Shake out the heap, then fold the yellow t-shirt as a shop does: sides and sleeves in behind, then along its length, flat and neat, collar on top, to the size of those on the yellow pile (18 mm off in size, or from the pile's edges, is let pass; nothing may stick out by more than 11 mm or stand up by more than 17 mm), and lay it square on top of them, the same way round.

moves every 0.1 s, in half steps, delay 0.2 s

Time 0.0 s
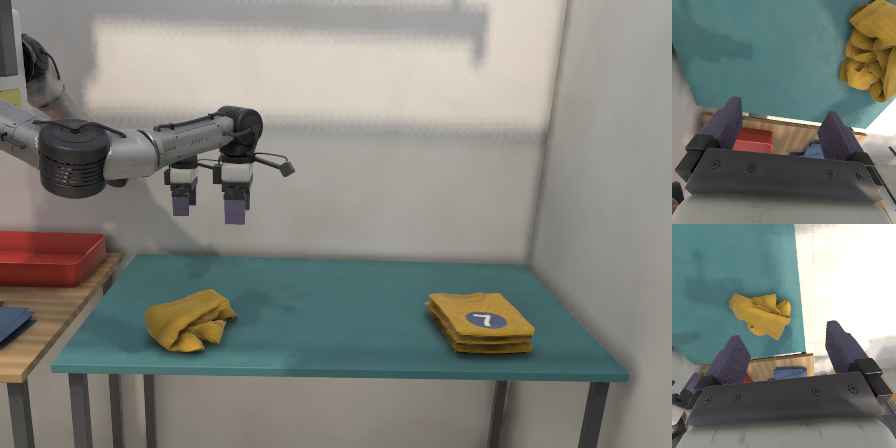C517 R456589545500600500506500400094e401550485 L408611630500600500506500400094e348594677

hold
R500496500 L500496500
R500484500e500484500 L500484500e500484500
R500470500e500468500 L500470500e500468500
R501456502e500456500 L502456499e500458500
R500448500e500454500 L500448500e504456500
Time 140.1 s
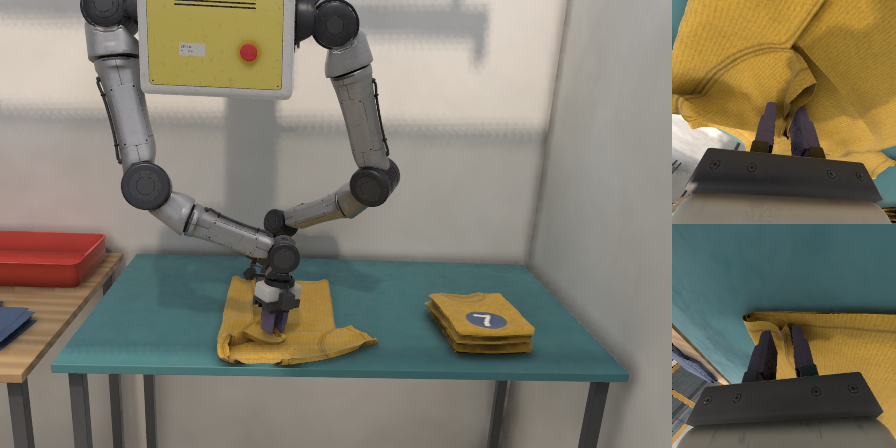C517 R451663644458591497590542505022e530580606 L473662567490599493579512561021e405580565

R513490499 L509490506504500495500
R510476489500500488500 L505476504504500495500
R506462480501500476500e507498493 L498462501504500495500
R498454473501500471500 L493456500504500495500
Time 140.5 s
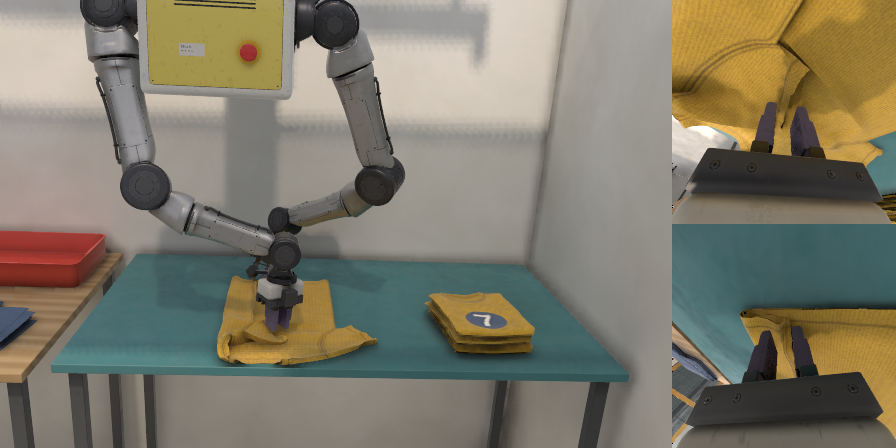C517 R454661643459591497591542505022e533579605 L475660569494600496579508560021e403581564

R499454475503500470500 L493456500e471502492
R501454476503500470500 L496454500502500496500e475502494
R501452476501500471500 L496454500502500496500e476502491
R500452474501498471500 L494454499502500496500
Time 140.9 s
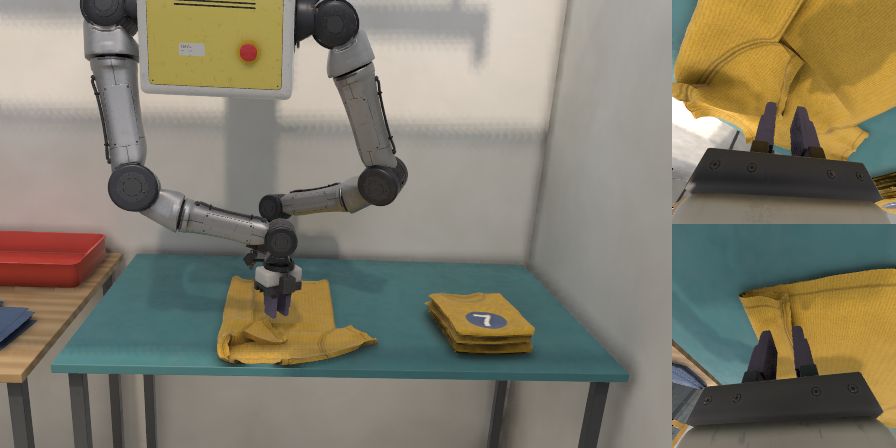C517 R454650637481598499598519506022e533579603 L474649569497600498580503560021e397581562

R501456476501498471500 L496458500503500498500
R502472485500500481500 L497472499
hold
L500500500500500500500
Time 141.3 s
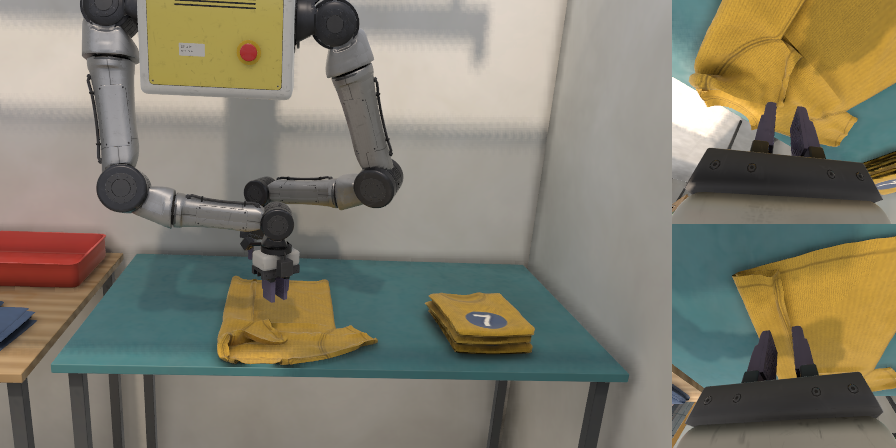C517 R455641633498600500600502506022e530580603 L473641569500600500580500561021e394581560

R500500500500500500500
L496504500500502500500
L482514497500514500500
L464526494500526500500
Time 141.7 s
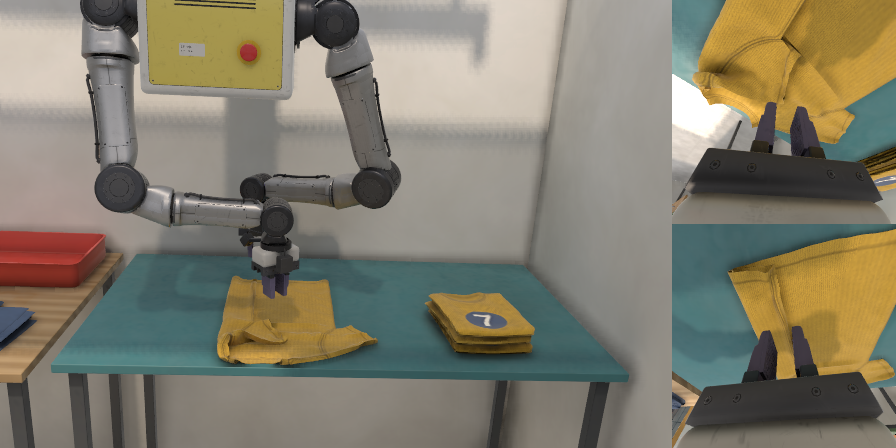C517 R455641633500600500600500506022e529580603 L473641569500600500580500560021e393581560

R498500501 L453532492500534500500
L453534492499534498500e456508527
L455532492499534498500
L454532493500534500500
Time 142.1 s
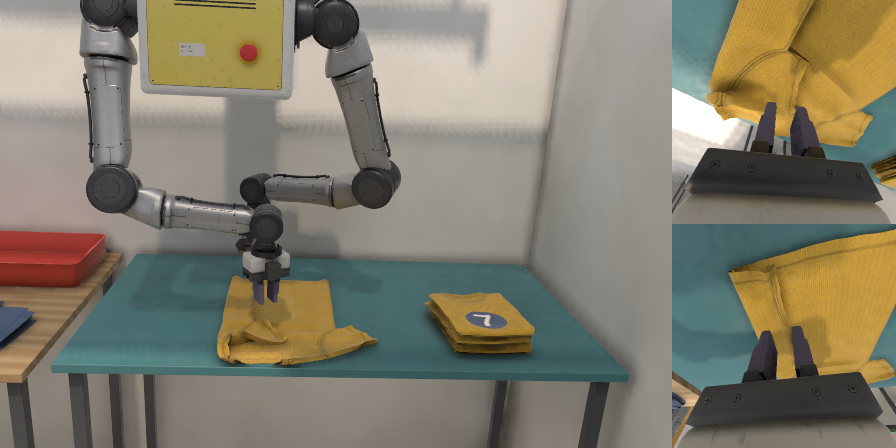C517 R455641633500600500600500506022e529580603 L465647567500600500591500541021e385582563

L453532492500534500500
L455532492500532500500
L470528493500524500500
L484526493500514500500
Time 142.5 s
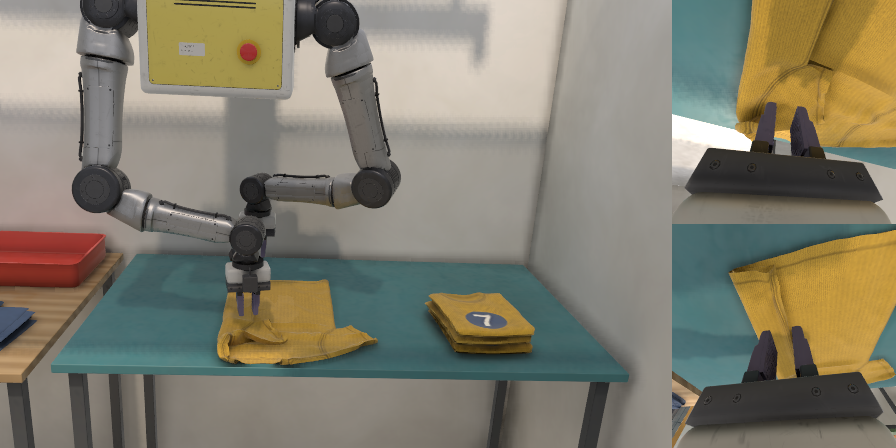C517 R455641633500600500600500506022e529580603 L455654565500600500598500518021e377583568

L491524494500508500500
L491522494500508500500
L490522492500508500500e499502510
L492520491500506500500
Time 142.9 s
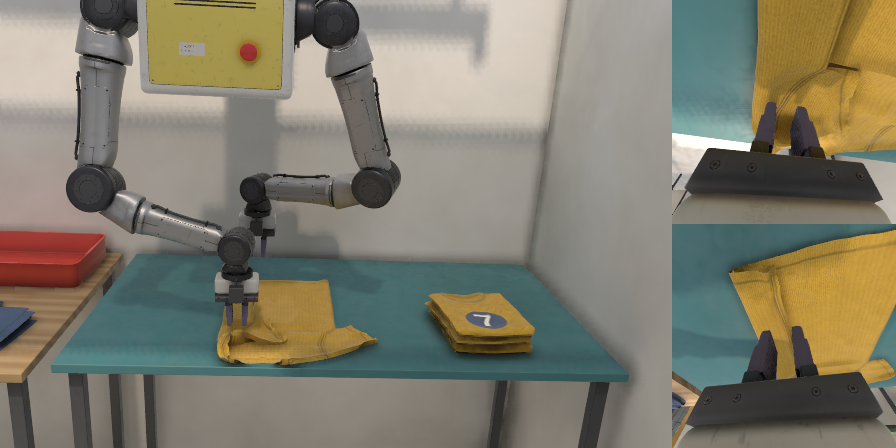C517 R455641633500600500600500506022e529580603 L452659564500600500600500509021e376583569

L496514486500504500500
L500504477
L502500473
L502500473
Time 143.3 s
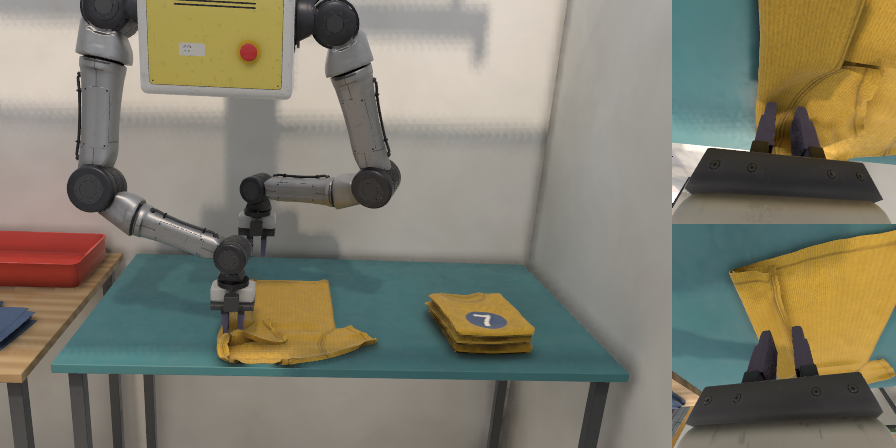C517 R455641633500600500600500506022e529580603 L451662562500600500600500506021e376583569

L502502473
L502502473
L500500474
L499500472
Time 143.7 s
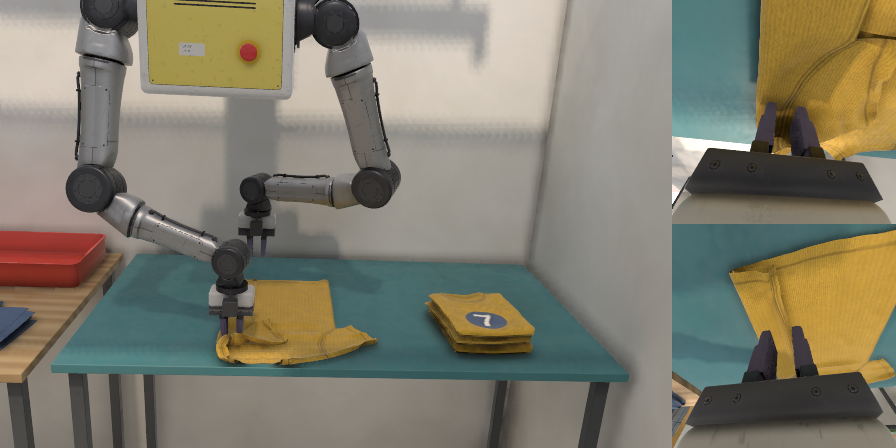C517 R455641633500600500600500506022e529580603 L451662555500600500600500506021e377583565

L499500472
L500500474e505498492
L501502478
L502504485
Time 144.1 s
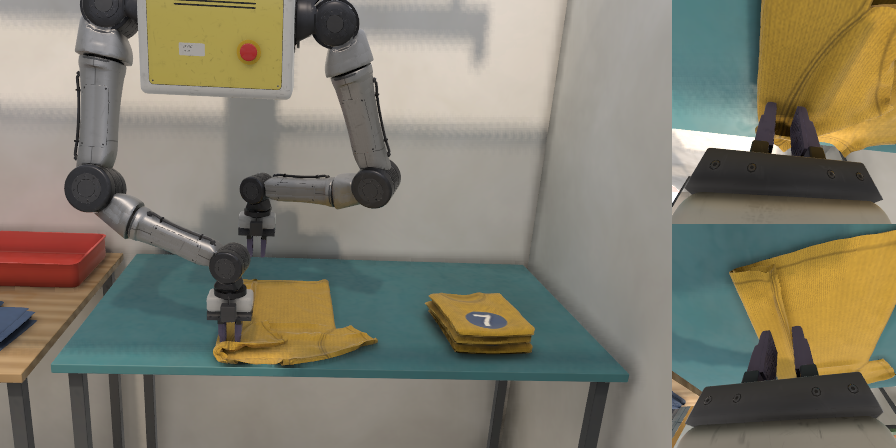C517 R455641633500600500600500506022e529580603 L451662550500600500600500506021e378582562

L501504486
L501502486
L501502486
L502502487
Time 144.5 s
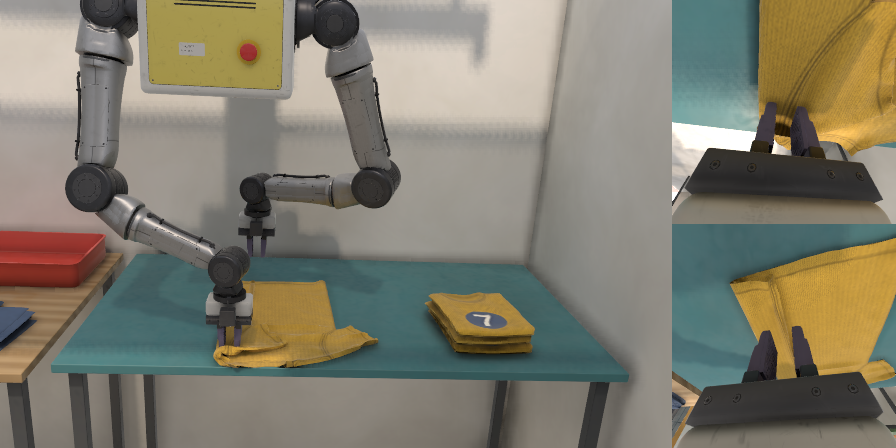C517 R455641633500600500600500506022e529580603 L451663546500600500600500506021e379582561

hold
hold
L500500500
hold
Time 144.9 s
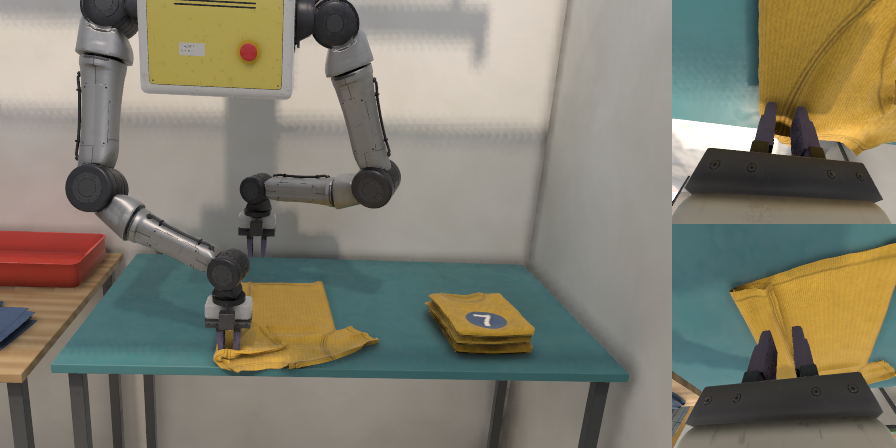C517 R455641633500600500600500506022e529580603 L452663545500600500600500506021e380582560

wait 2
L500504500
L500508500
L500508500
L499508498
L499508498
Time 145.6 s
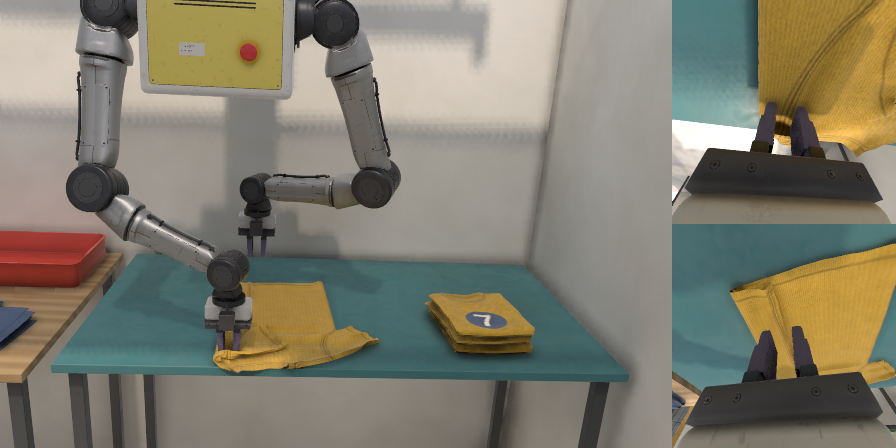C517 R455641633500600500600500506022e529580603 L452665545500600500600500506021e380582560

L499508498
L500508500
L500508500498500501500
hold
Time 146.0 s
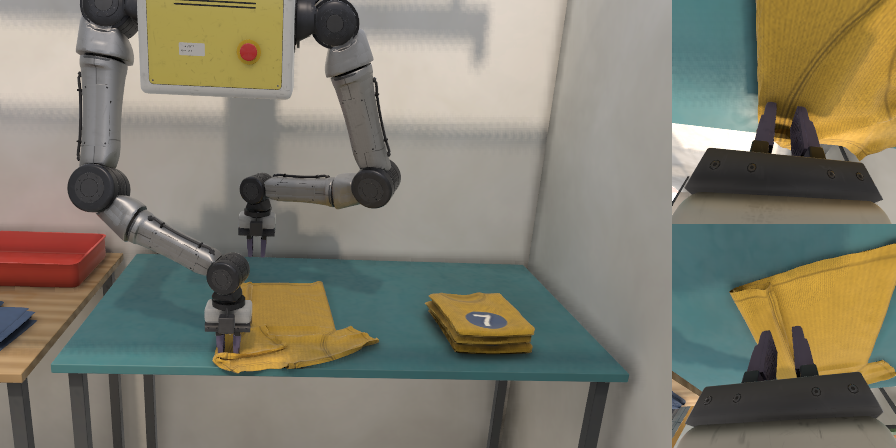C517 R455641633500600500600500506022e529580603 L452666544500600500600500506021e381582560

L500504500
hold
hold
L499492498
L499480498
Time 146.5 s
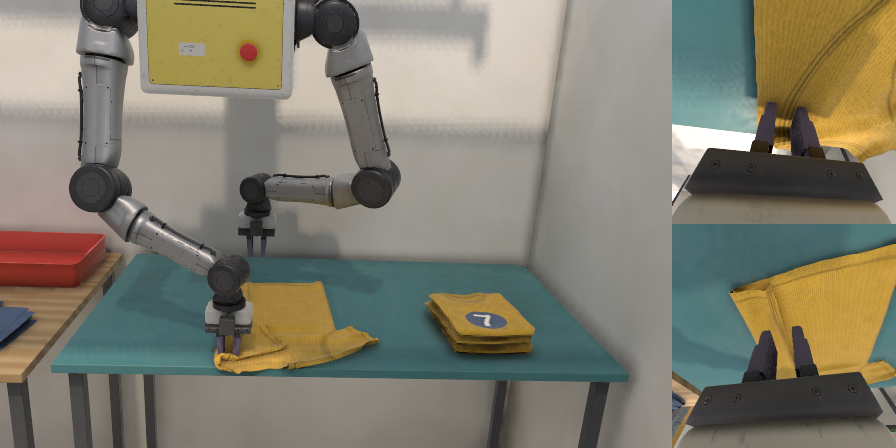C517 R455641633500600500600500506022e529580603 L452666544500600500600500506021e382582560

L499474498
L500474500502500499500e485500502
L500472500
L499474498
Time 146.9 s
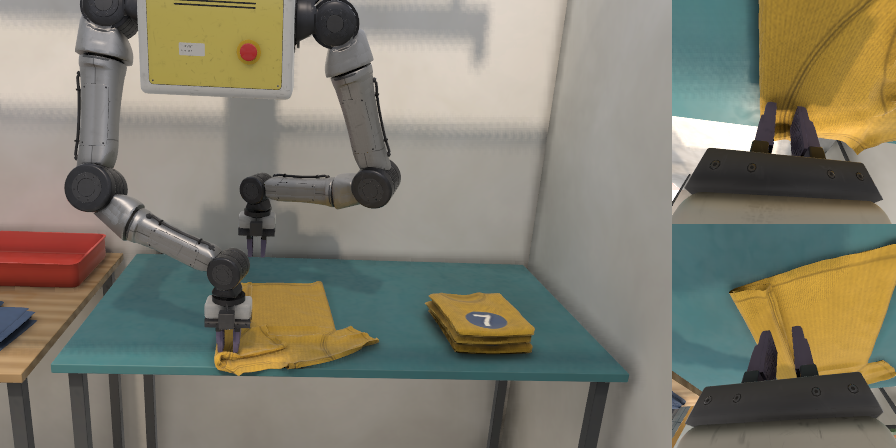C517 R455641633500600500600500506022e529580603 L452662544500600500600500506021e379581560

L497478488
L496482479
L498484473
L498486478
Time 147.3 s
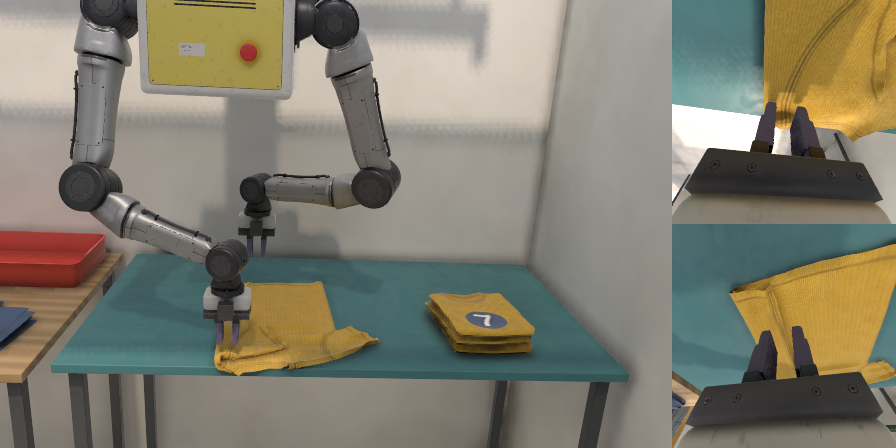C517 R455641633500600500600500506022e529580603 L451657542500600500600500506021e377581558

L499492487
hold
hold
L500500500
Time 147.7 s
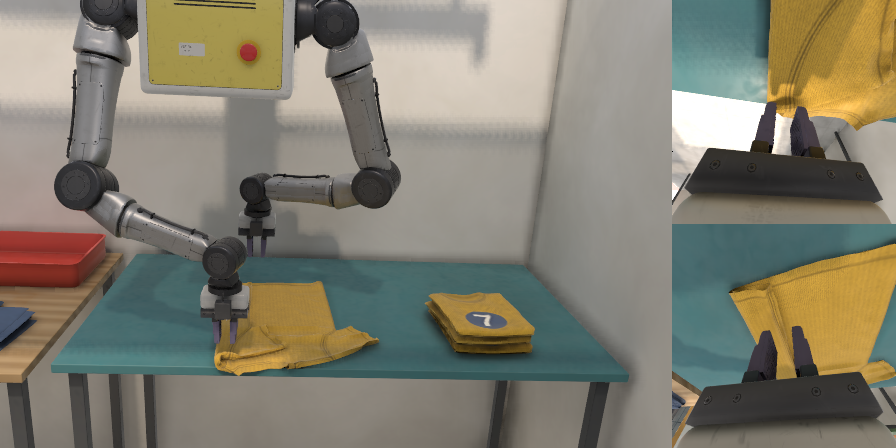C517 R455641633500600500600500506022e529580603 L451655539500600500600500506021e376580556

L499502498500500500488
L496510493
L494518490
L493520485
L494520487
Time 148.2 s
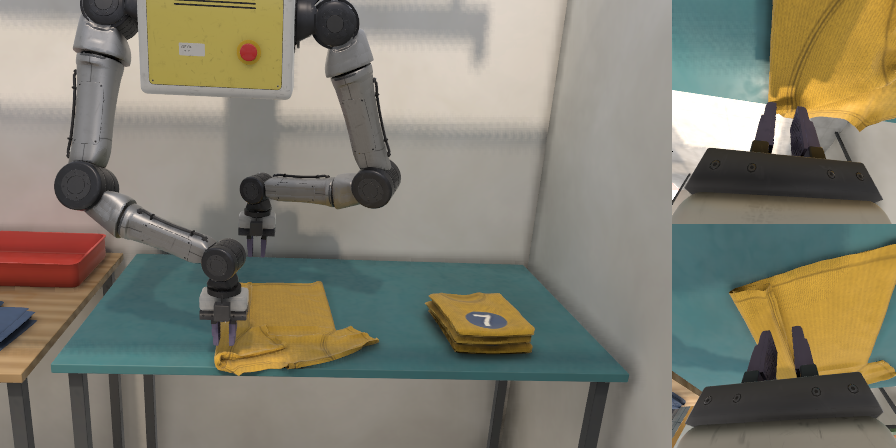C517 R455641633500600500600500506022e529580603 L450657537500600500600500506014e377580555

L496512490
hold
L500500500
hold
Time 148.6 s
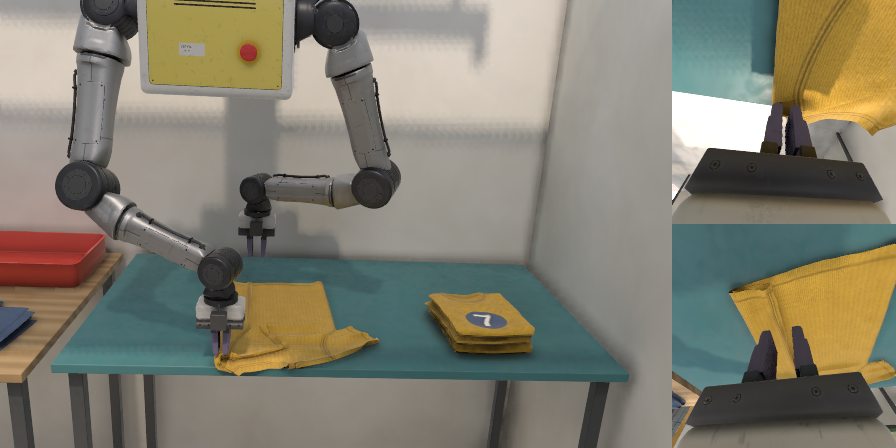C517 R455641633500600500600500506022e529580603 L449660535500600500600500506008e377580555

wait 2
L500502500
L500506500
L502510499
L502512499
L500510500e505504509
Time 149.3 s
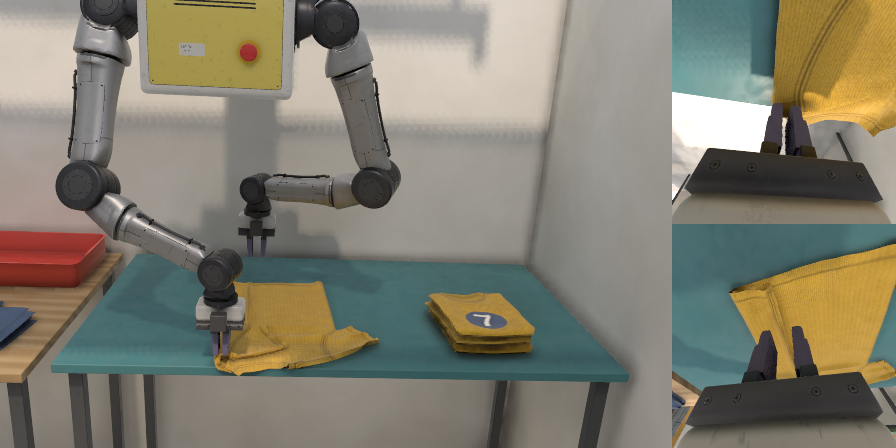C517 R455641633500600500600500506022e529580603 L449661535500600500600500506008e378580555

L498510501
L499512503
L500512500
L502510499
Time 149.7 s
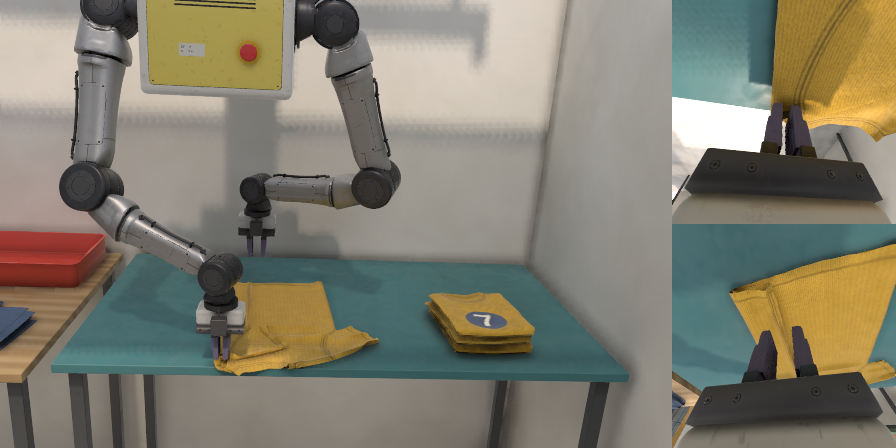C517 R455641633500600500600500506022e529580603 L449663536500600500600500506008e379580556

L500510500
L500510500
L502510499
L502512499
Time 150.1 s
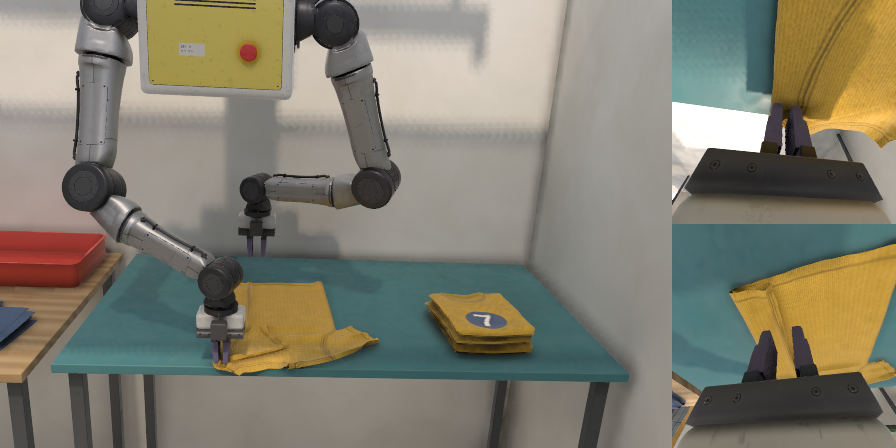C517 R455641633500600500600500506022e529580603 L449666535500600500600500506008e380580556

L500512500
hold
L500500500
hold
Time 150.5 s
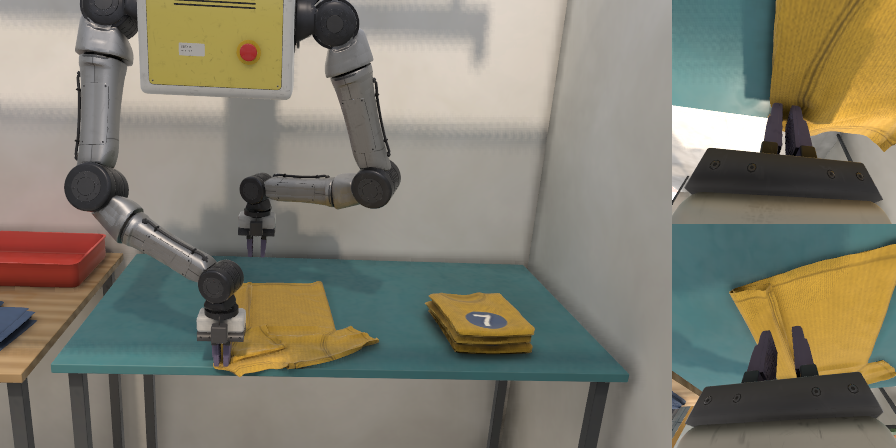C517 R455641633500600500600500506022e529580603 L450666535500600500600500506008e381580556

hold
hold
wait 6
L498494501
L498486501
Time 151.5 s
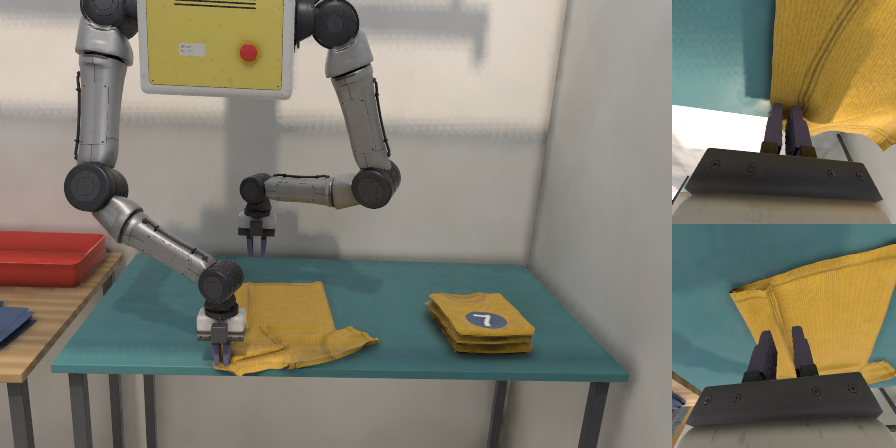C517 R455641633500600500600500506022e529580603 L450666535500600500600500506008e381580556

L498480501498500501500
L498478501
L500466504
L502454508
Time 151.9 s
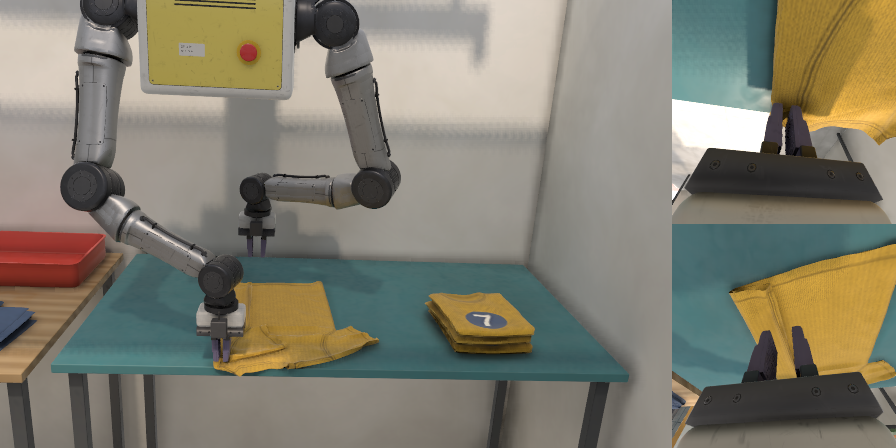C517 R455641633500600500600500506022e529580603 L449662536500600499600500506008e379580555

L505448509
L505452509e483500503
L502470503e490500506
L499490503e497500502
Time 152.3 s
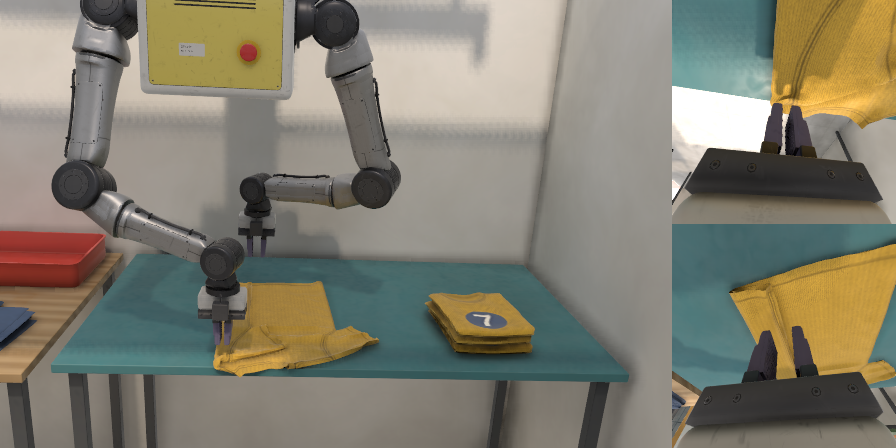C517 R455641633500600500600500506022e529580603 L450652537500600499600500506008e375580555

hold
hold
B500497500
B500486500
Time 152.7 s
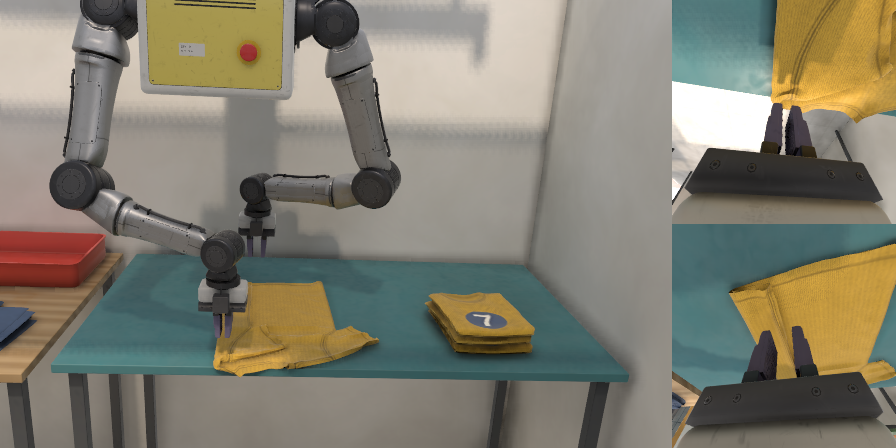C517 R455641633500600500600500506022e529580603 L450651537500600500600500506008e374580555

B500471500
B500457500
B501447499
L503500501 B501441499
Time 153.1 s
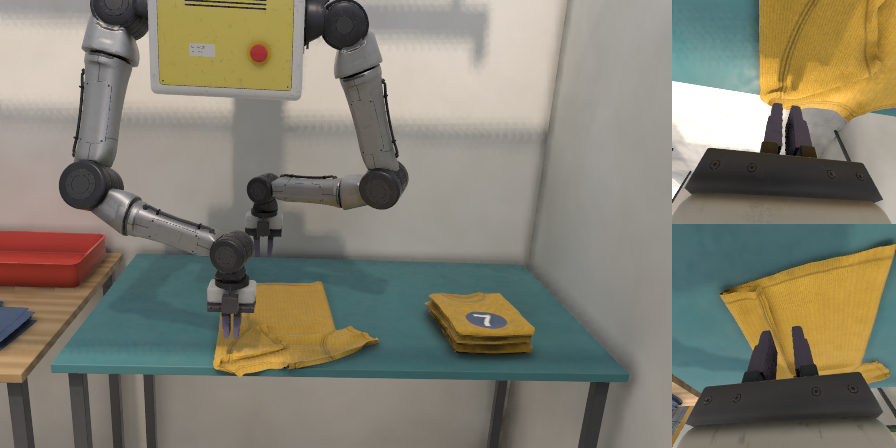C517 R468641633500600500600500506022e540580603 L463651538500600500600500506008e385580555

B500439499
B500441500
B501448500
B501460500
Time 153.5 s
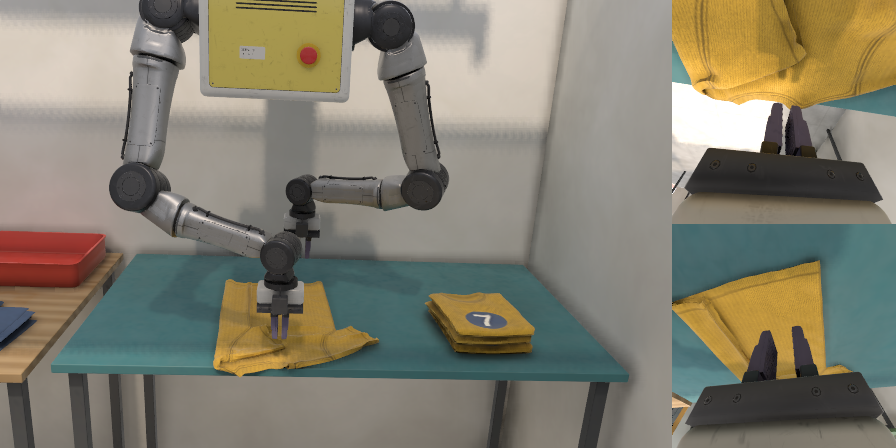C517 R491641635500600500600500506022e565580604 L486651539500600499600500506008e410580557

B500473499
B500488500
hold
hold
